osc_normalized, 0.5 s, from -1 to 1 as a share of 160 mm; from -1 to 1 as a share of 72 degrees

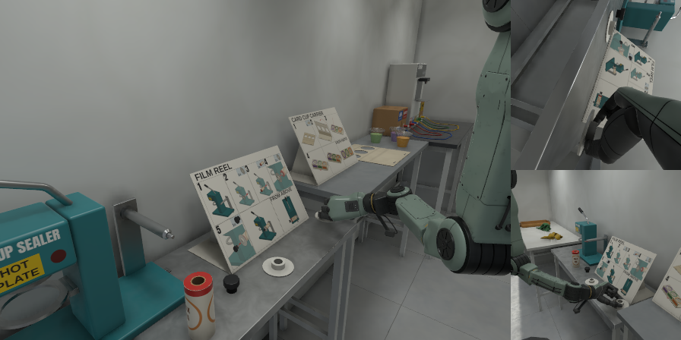R 529 -281 812, 75 -49 -44, 55 83 1, 18, tips 20 30 148, 21 81 150, 8 54 76, -14 51 67. Base. Camera 49 597 1297, 66 -69 -32, -73 -69 -1

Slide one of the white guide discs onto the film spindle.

[0.031, 0.562, 0.167, 0.099, 0.159, 0.134, 0.94, 0.000, 0.000, 0.000, 0.000, 0.000, 0.000, 0.000, 0.000, 0.000, 0.000, 0.000, 0.000, 0.000, 0.000, 0.000]
